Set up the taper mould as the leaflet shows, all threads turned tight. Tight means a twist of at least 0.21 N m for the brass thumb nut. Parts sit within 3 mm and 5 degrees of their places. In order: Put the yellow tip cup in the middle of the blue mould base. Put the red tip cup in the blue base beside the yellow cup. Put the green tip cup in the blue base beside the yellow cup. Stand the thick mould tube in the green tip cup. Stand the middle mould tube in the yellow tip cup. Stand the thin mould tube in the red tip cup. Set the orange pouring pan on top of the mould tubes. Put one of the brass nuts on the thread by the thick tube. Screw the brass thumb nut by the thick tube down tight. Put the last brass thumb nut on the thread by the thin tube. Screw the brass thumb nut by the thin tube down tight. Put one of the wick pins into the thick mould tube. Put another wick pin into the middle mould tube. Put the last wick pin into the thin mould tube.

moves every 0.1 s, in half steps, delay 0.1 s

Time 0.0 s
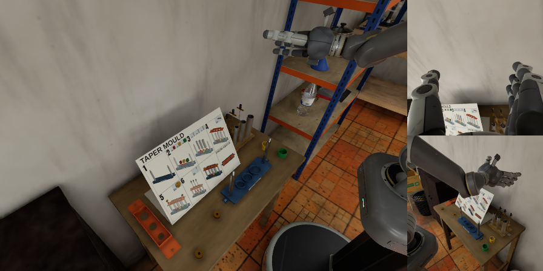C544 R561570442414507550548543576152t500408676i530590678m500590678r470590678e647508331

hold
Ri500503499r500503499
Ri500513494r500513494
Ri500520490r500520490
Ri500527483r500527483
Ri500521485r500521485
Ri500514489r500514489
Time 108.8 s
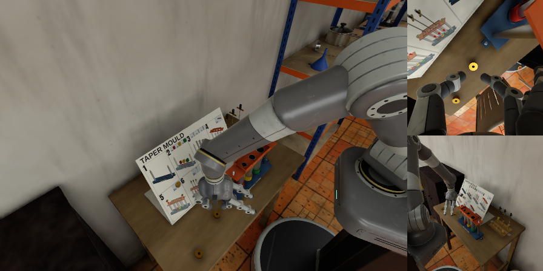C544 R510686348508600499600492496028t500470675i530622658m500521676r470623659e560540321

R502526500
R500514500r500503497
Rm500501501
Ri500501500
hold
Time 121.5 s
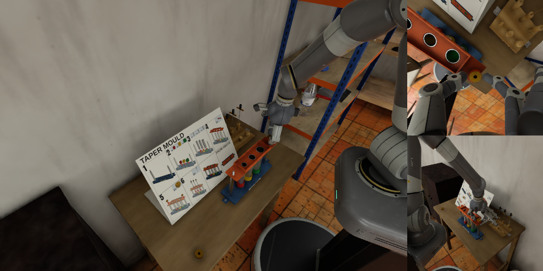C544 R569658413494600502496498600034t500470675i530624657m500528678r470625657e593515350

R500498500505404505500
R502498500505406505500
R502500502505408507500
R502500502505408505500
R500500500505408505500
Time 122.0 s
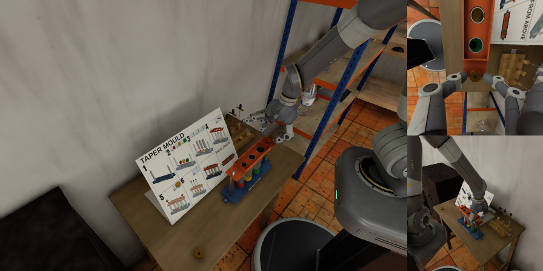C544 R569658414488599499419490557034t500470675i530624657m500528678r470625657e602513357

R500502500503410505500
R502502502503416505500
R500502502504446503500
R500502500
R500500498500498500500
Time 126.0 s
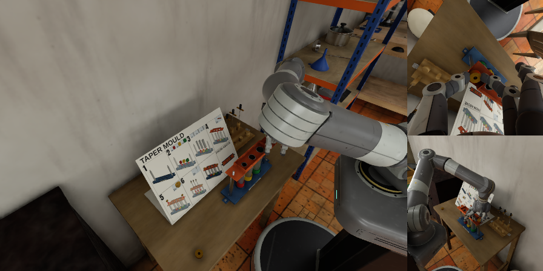C544 R568659414492599487474486405019t500478675i530595676m500521678r470596676e538571333

R502500498495576495500
R502500498496530499500t500524489m500461480r500499500
hold
R500498498500500500500
hold
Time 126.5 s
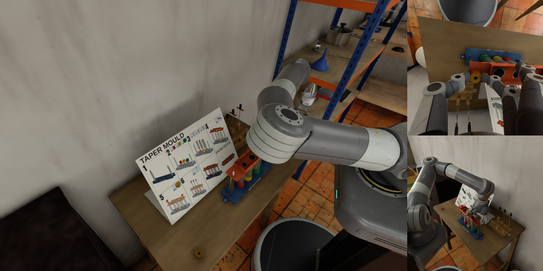C544 R569660414489599489435484426019t500479674i530595676m500521678r470595676e536578332

hold
Rt500522490m500465482
R502496498t500510497m500483494
R502496498500492502500t500499500m500500501
R500494498500480502500t500498500m500501500
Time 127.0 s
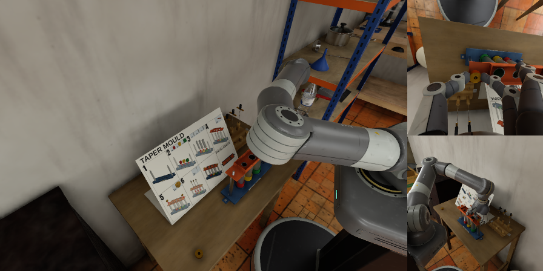C544 R569659414489599489436485425021t500477675i530595676m500522679r470595676e536578332

R500494500502446502500t500498499m500502499
R500496500505410505500t500497499m500503499
R500498502507392507500m500503500
R498498500507388505500t500498500
R498498500507390505500i500505497m500502500r500505497
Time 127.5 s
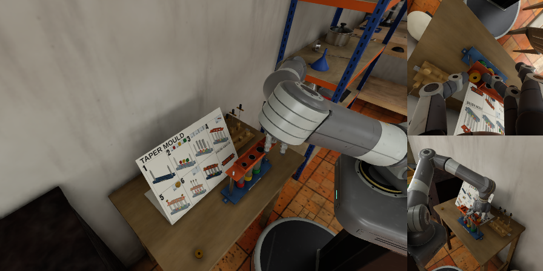C544 R569658414495599487511487401029t500473674i530595676m500525678r470595676e543562333

R498500500507390505500t500498501i500516491m500502500r500516491
R500500500507390505500i500517491r500520488
R498498500507392505500i500514491r500518489
R498498498507392505500t500499501i500513491r500513491
R500500498505390507500i500511492r500509494
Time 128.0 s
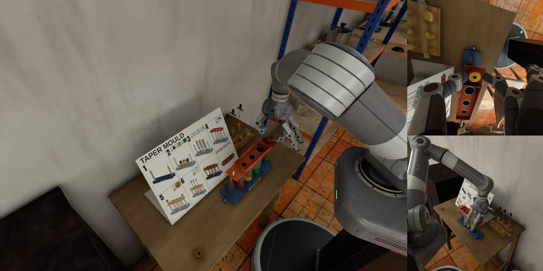C544 R568658414502600492592495461033t500471675i530616664m500527678r470618663e554545333

R500500498505390507500i500508493r500506495
R502498500507392505500t500499500r500504497
R500498498507392505500i500504496
R501500496507390507500i500503497r500501499
R502500498507392507500i500503497
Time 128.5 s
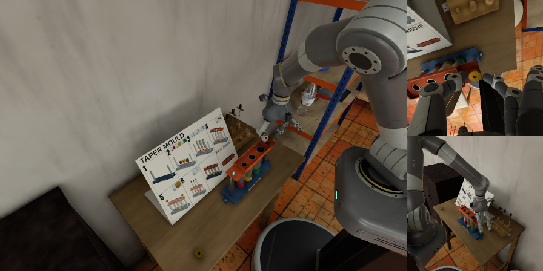C544 R568658413500600499579500561034t500470676i530620661m500527678r470624657e572527338

R502500500507392505500i500503497
R500500500507390505500i500503497r500501499
R502500498505392505500i500503497
R502498500505396507500i500503497
R502498500505400507500i500504497e551480535
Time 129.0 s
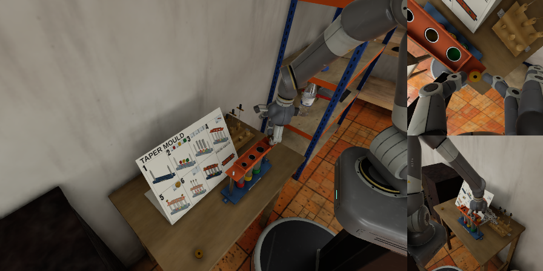C544 R569658414493600502488497599034t500470676i530616664m500527678r470625657e592515350

R502500500505404505500i500505496
R500500500505408505500
R500500502505408505500i500505496
R502500500505408505500i500505496
R502500500505410505500
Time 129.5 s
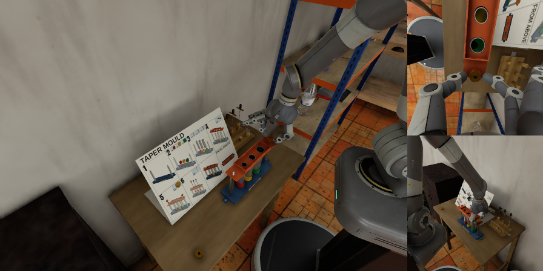C544 R569659414488599499415490552034t500470676i530622659m500527678r470625657e601513357

R502500502505410505500
R500502502505410505500
R500502500503432505500
R500502500500470502500
hold
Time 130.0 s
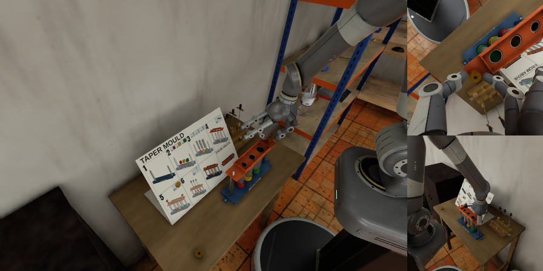C544 R569659414486599494402486489034t500470676i530625657m500527678r470625657e603513361

hold
Rt500501500m500499500
R500502500t500505500m500495500
R500504500
Rt500505500m500495500
Rt500505500m500495500
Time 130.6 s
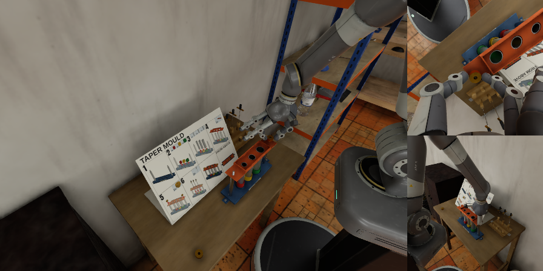C544 R569659414487599493402486490026t500474676i530625657m500523678r470625657e602514362

Rt500505500m500499500
R500500500500506500500t500501500m500498499
R500500500498538498500t500509496i500497503m500483493r500497503e492500489
R500500498497574495500t500519492i500493506m500468485r500493506
R500500498495590495500t500526488i500493506m500459478
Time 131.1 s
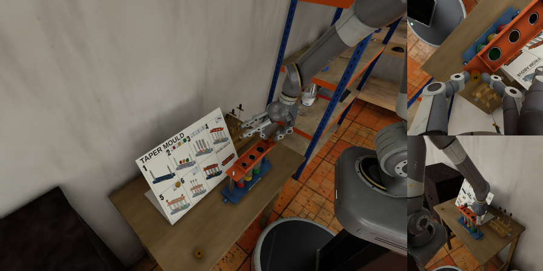C544 R569660414487599496402488518020t500478675i530622659m500521678r470622659e601514360

R500500498495592495500i500492506m500460479r500492506
R500500498495592495500i500492506r500492506
R500498498495594495500i500492506r500492506e476504472
R500498498495596495500i500492505r500492505
R500498498495598493500i500492505r500492505
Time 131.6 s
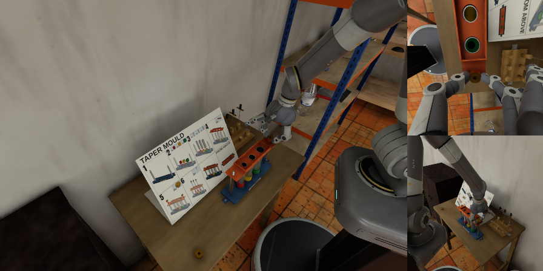C544 R568660414490600502453494588019t500478675i530610669m500520677r470610668e595514353

R500498500493600493500i500493504m500461480r500492505
R500500500493602495500i500492504r500492505e440524460
R500500500493606495500
R500498500493610493500t500526488i500494503
R500500500493610493500i500494503
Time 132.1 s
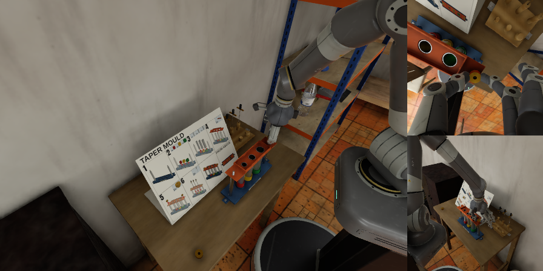C544 R568660414497600502539500592019t500477675i530600674m500520677r470600674e583520344

R500500500493610495500
R500500500493610495500
R500500502493610495500
R500500502493610495500
R502500502493610495500
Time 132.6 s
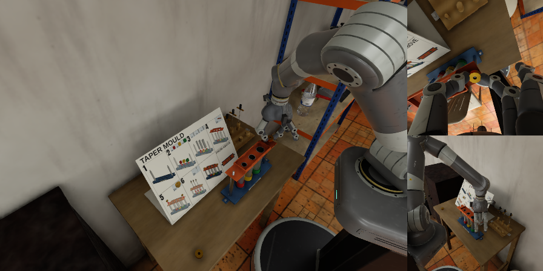C544 R568660414502600495600498500019t500477675i530595676m500520677r470599675e559539334

R502500502493610495500
R502500502493610495500
R502500502493608495500
R504500501493608495500
R504500501493610493500
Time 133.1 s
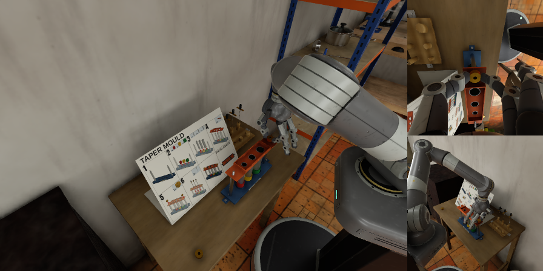C544 R568660414498599488550491414019t500478675i530595676m500520677r470599675e546556333

R504500501493610493500
R504500499493610495500
R504500499493610495500
R504500499493608495500
R502500498494576497500
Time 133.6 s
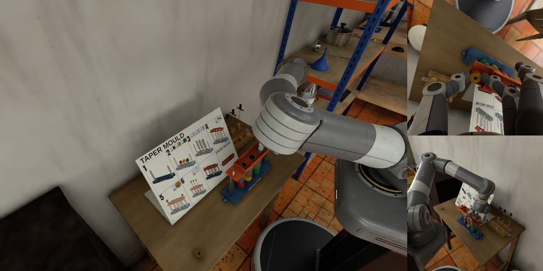C544 R568660414491599488458485410019t500478675i530595676m500521678r470599675e538571332

R502500498496532499500
hold
hold
R500498498t500516493m500473488
R500496498500498500500t500504499m500493498
R502496498500494500500t500499500m500501500
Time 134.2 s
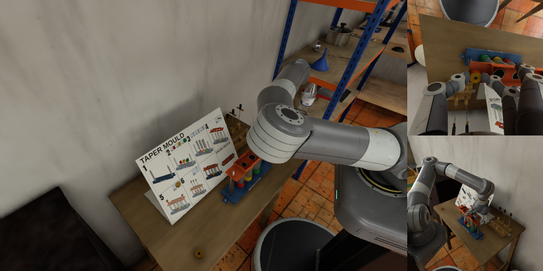C544 R568660414489599489438485423020t500478675i530595676m500521678r470599675e536578332

R502494498500482502500t500498500m500502500
R500494500502446502500t500497500m500503500
R498496500505410505500t500496500i500504498m500505500r500503498
R498498500507394505500t500495500i500516491m500505499r500514491
R498500500507392505500t500495500i500519489m500503499r500515490
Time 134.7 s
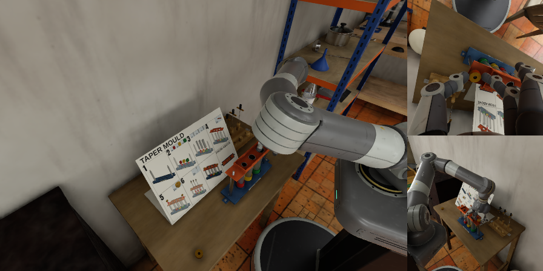C544 R569659414493599487482486403030t500473675i530597675m500526679r470601674e541566333

R498500500505392505500t500497501i500519488m500501500r500516489
R500498502505392505500t500499500i500514489r500513490
R500498500507392507500i500510492r500510492
R498500498507394507500i500507495
R498500498507394505500i500504497
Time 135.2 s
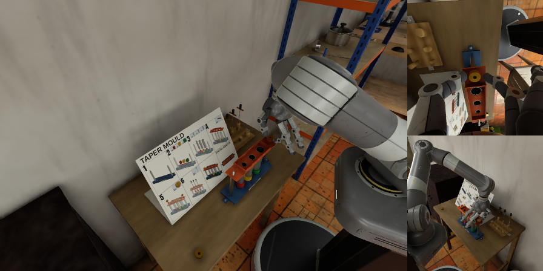C544 R568659414500599489576493435035t500470676i530622659m500528678r470623659e551548333

R500498500507392505500
R500498498507392505500
R500500498507394505500i500502498
R500500498507394505500
R500500498505394505500
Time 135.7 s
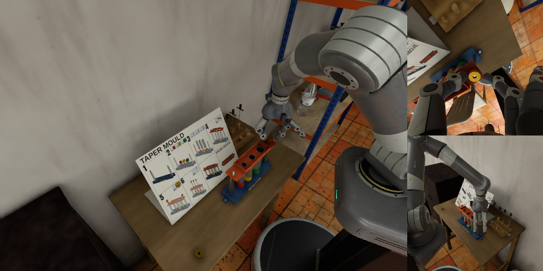C544 R568659414502600497595499532035t500470675i530623659m500528678r470624657e567531336

R502500498505394505500
R502498500507394507500t500500501
R502498500507394507500
R502500498505394505500
R500500500505394505500
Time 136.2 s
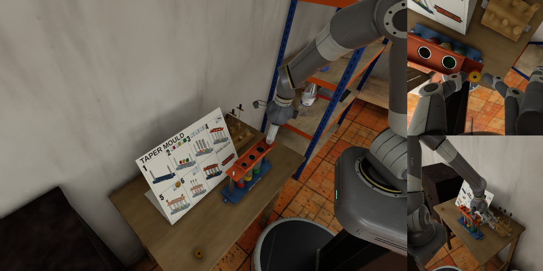C544 R569659414496600502522499598035t500470676i530623659m500528678r470624657e588517347

R500500500505398505500
R502500500505402507500
R502500500505406507500e534490526
R502498500505406505500
R500500500505406505500
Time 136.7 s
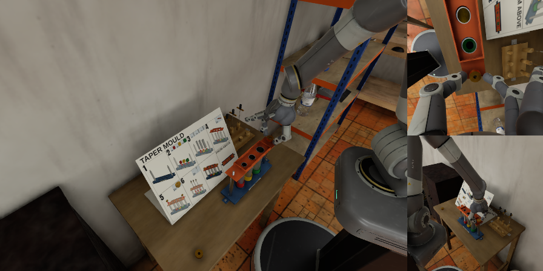C544 R569659414489599500433492574035t500470676i530623659m500528678r470624657e599513355

R502500502505408505500
R502502502505410505500
R500502502505414505500
R500502500504446503500
R500500500500482502500
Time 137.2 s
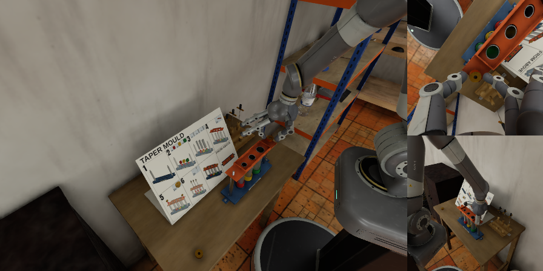C544 R569659414487599495401487499035t500470676i530623659m500528678r470624657e602513361

hold
R500500500500500500500
Rt500504500i500502498m500496500
R500502500t500506500m500494500
R500504500t500506500
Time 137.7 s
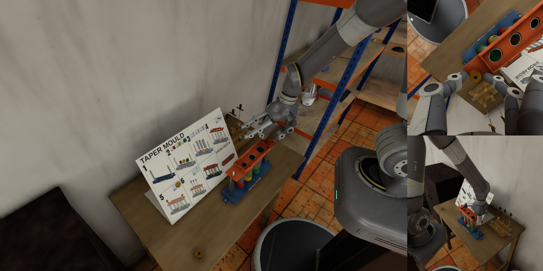C544 R569659414486599494401486496031t500472676i530622659m500526678r470624657e602513361

R500504500t500506500m500494500
Rt500506500m500498500
Rt500505498i500502498m500493497
R500500500500504500500t500514494i500499500m500477490r500495504
R500500500498536498500t500523489i500496503m500463481r500493506
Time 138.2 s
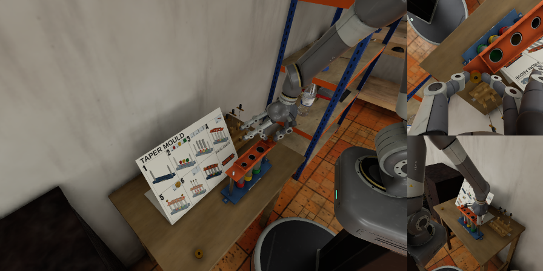C544 R569660414486599494401486497021t500478676i530620661m500522678r470623658e602514361

R500500498495572495500t500526488i500493505m500460479r500492506e487500482
R500498498495588495500t500526488i500494504m500460479r500492506
R498498500495592495500i500497502r500492506
R500498500495594495500i500499500r500492505
R500498500495594495500r500492505
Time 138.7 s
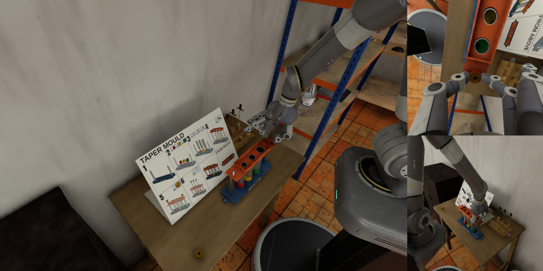C544 R569660414489599500428492569019t500479675i530606672m500521677r470611668e598514356

R500498500495596495500r500492505e467508468
R500498500495598493500i500504497r500492505
R500500500495602493500m500461480r500492505
R500500500493606493500
R500498500493610495500e426536456
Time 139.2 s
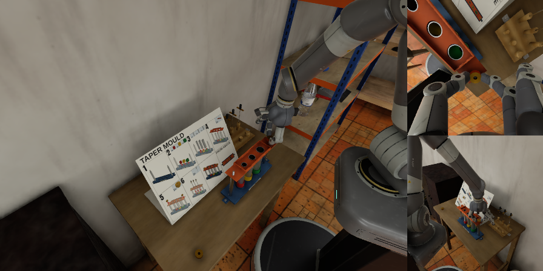C544 R568660413496600502515498599019t500478676i530602674m500520677r470599675e586518346

R500500500493610495500
R500500500493610493500
R500500502493610493500
R502500502493610495500
R502500502493610495500
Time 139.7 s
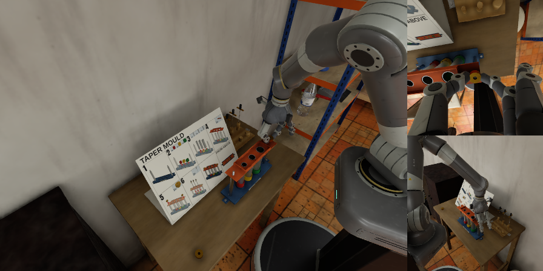C544 R568660414502600498593499535019t500478676i530602674m500520677r470598676e564533335

R502500502493610495500
R502500502493610495500
R504500501493612495500
R504500501493610495500
R504500501493610493500
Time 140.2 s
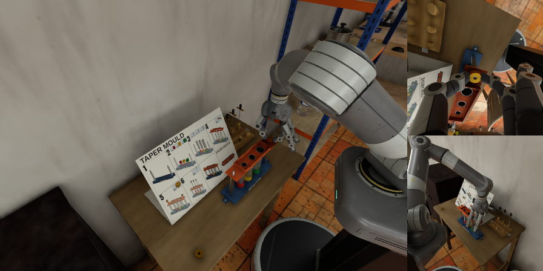C544 R568660414500599490577493436019t500478676i530602674m500520677r470598676e549551333

R504500501493610493500
R504500501493610495500
R504500499493610495500
R504500499493610495500
R504500499493610495500
